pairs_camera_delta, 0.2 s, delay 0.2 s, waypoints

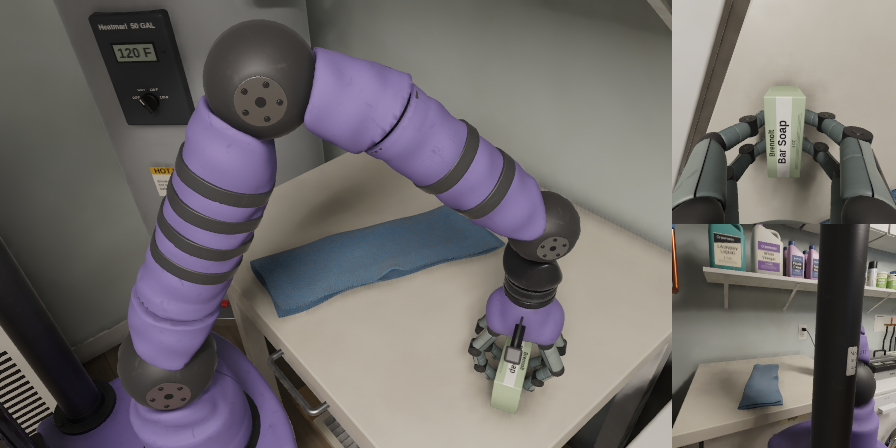R 243 195 744, 9 77 63, -92 -19 35, 34, tips 18 -24 147, 18 26 146, -18 24 147, -18 -25 146. Camera 1582, -9 -77 -63

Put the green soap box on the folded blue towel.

position x=+0 y=+1 z=+0 grip=-15 thumb thumb_x=+0 thumb_y=+1 thumb_z=+0 index index_x=+0 index_y=-1 index_z=+0 middle middle_x=+0 middle_y=-1 middle_z=+0 ring ring_x=+0 ring_y=+1 ring_z=+0
